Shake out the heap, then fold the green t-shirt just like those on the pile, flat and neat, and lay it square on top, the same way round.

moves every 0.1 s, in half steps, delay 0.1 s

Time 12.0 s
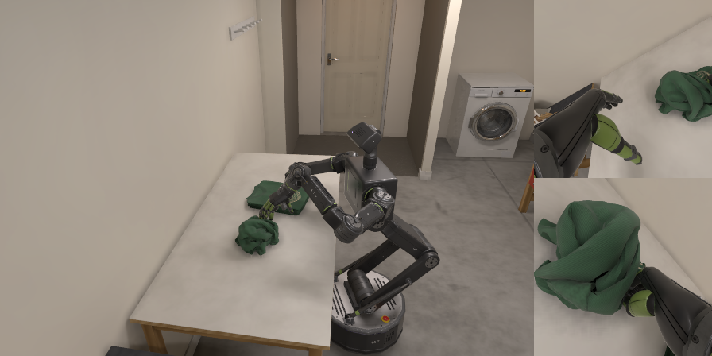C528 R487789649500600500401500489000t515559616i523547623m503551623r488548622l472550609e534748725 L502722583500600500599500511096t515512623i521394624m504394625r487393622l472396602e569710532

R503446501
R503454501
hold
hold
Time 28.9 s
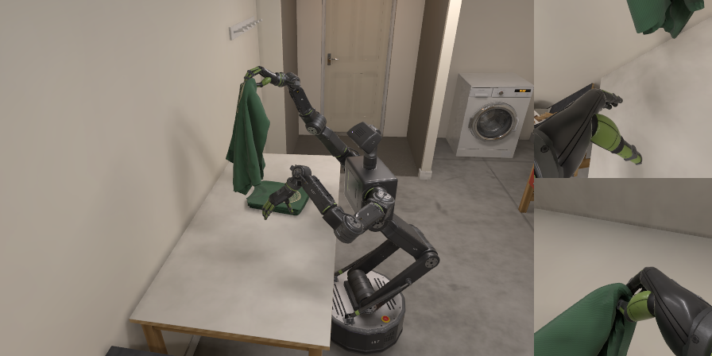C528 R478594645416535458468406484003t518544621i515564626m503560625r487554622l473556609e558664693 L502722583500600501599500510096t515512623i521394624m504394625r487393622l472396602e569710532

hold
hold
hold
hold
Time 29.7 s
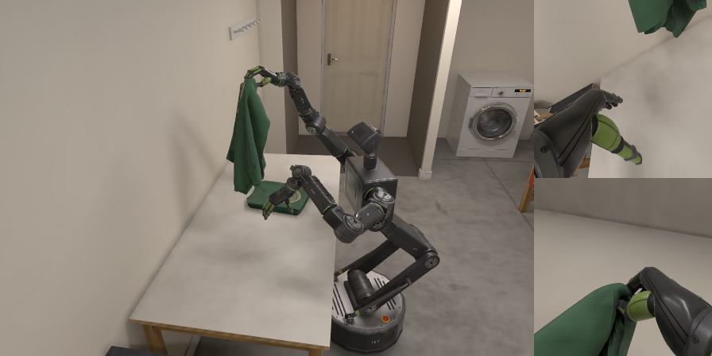C528 R478594645416535458468406485003t518544621i515564626m503560625r487554622l473556609e557664694 L502722583500600501599500511096t515512623i521394624m504394625r487393622l472396602e569710532

hold
hold
hold
hold
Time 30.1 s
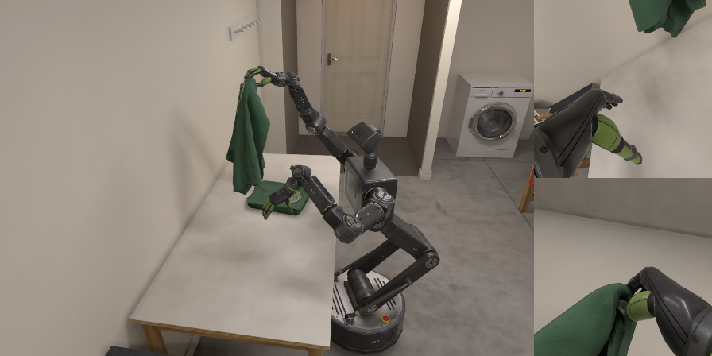C528 R478594645416535458468406485003t518544621i515564626m503560625r487554622l473556609e557664694 L502722583500600501599500511096t515512623i521394624m504394625r487393622l472396602e569710532

hold
hold
hold
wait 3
R508504503499504498500
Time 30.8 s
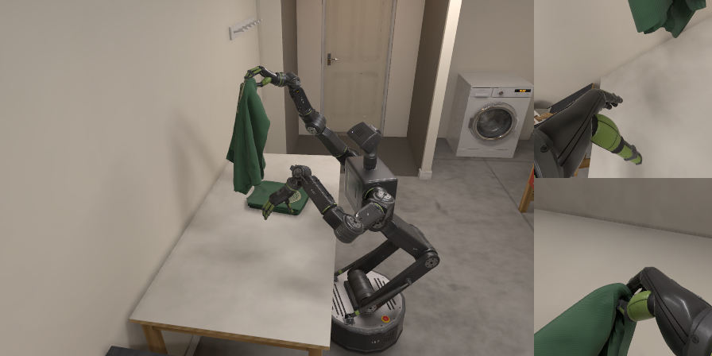C528 R478594645416535458468406485003t518544621i515564626m503560625r487554622l473556609e557664694 L502722583500600501599500511096t515512623i521394624m504394625r487393622l472396602e569710532

R512512504500508494500
R517520504500512489500
R523528504499518485500
R529536504500522483500
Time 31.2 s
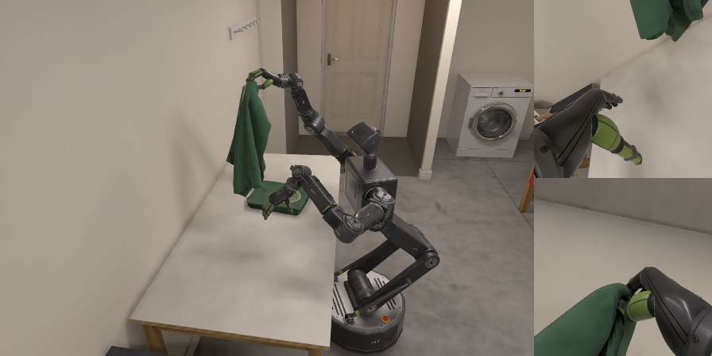C528 R480598645416541464462409487003t518544621i515564626m503560625r487554622l473556609e556665696 L502722583500600501599500511096t515512623i521394624m504394625r487393622l472396602e569710532

R529540504499522481500
R527536504499522481500
R526532505500520483500
R520522503499514487500m501489496
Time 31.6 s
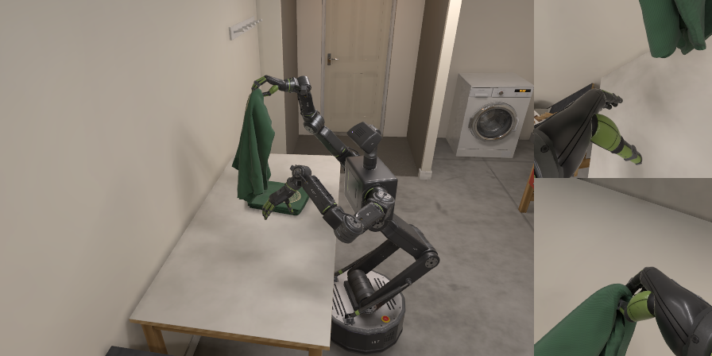C528 R486607645418552477448415495004t517543622i515563626m503560625r487554622l473556609e556665699 L502722583500600501599500511096t515512623i521394624m504394625r487393622l472396602e569710532

R512532504501510485500
R503622503508504458500r500499500
R495706504511502434500t503528485l500499500e436562540
R494664507508500448500
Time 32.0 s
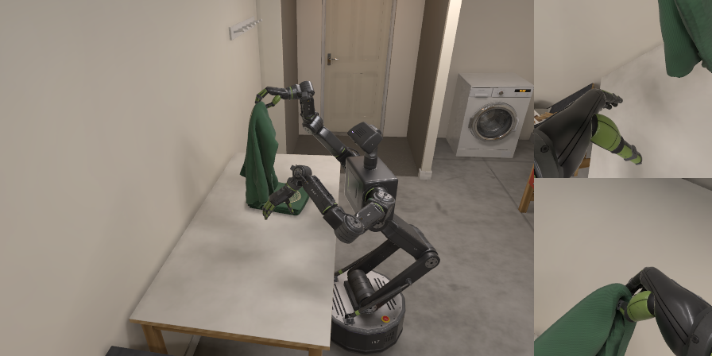C528 R488628645431570484429430496004t517542622i516563626m503560625r487554622l473556609e554667702 L503722583500600501599500511096t515512623i521394624m504394625r487393622l472396602e569710532

R500550504504500481500i504475490r500499500
R511400502496500527500
R516298498491498561500
R513414501497500525500
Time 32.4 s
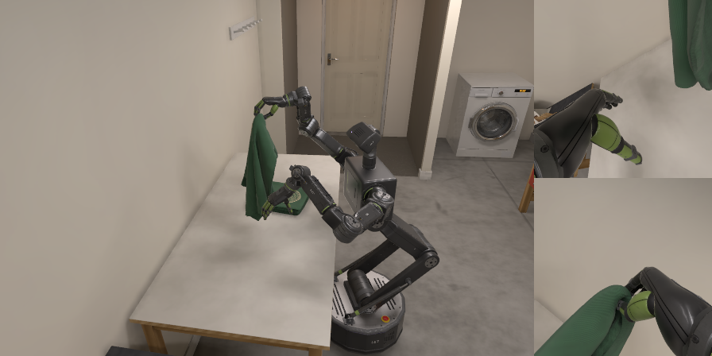C528 R487627646431571484429430496004t517542622i515562626m503559625r487553622l473555609e550670704 L502723583500600500599500510096t515512623i521394624m504394625r487393622l472396602e569710532

R501622502506500461500e459542522
R483668506508500450500
R487582509
R504432505495500519500
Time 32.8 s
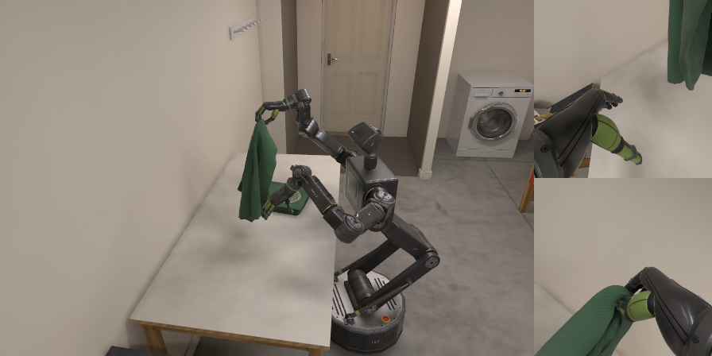C528 R487642646443581486419441494004t517542623i515562626m503559625r487553622l473555609e548673704 L502723583500600500599500511096t515512623i521394624m504394625r487393622l472396602e569710532

R516304498488500558500
R521376498495500536500
R507590502507500474500e468532517
R483674506508502450500e441560531
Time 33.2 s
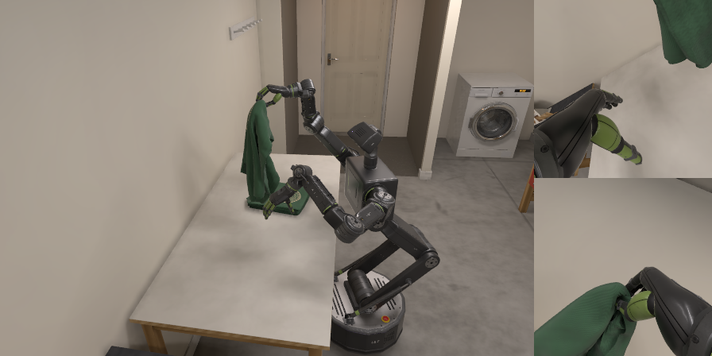C528 R490622645429568483432427495004t517542622i515563626m503559625r487553622l473555609e555665700 L504722583499600501599501511096t515512623i521394624m504394625r487393622l472396602e569710532

R483604511503502469500
R500472506498500507500
R516356498493498543500
R523340498492500550500
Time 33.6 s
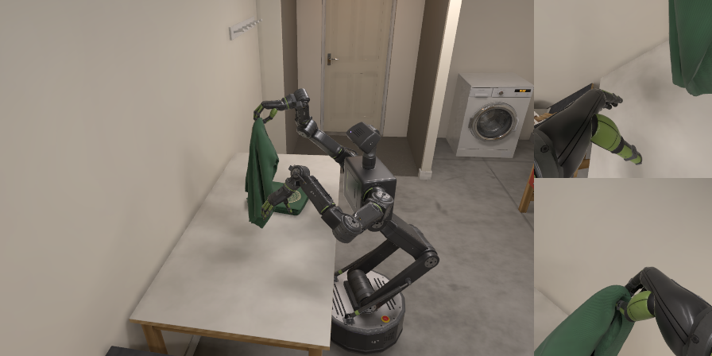C528 R486635646437576485424435495004t517542622i515562626m503559625r487553622l473555609e548672705 L501723584500600500599500510096t515512623i521394624m504394625r487393622l472396602e569710532

R513414501
R497482503498500507500
R490502506499500503500
hold
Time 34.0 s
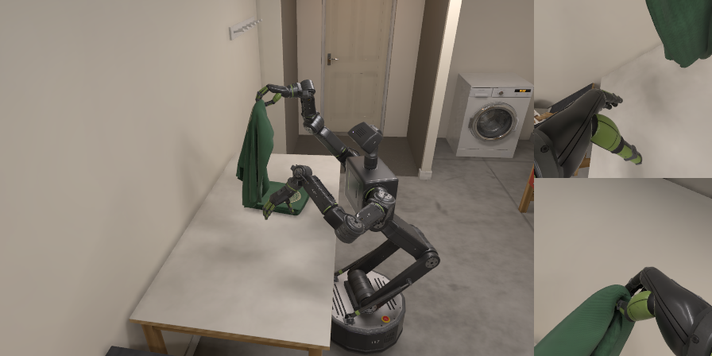C528 R488618645424563483437423496004t517542622i515563626m503559625r487553622l473555609e554666701 L503722583500600501599500511096t515512623i521394624m504394625r487393622l472396602e569710532

R505496502m501489495
hold
hold
hold
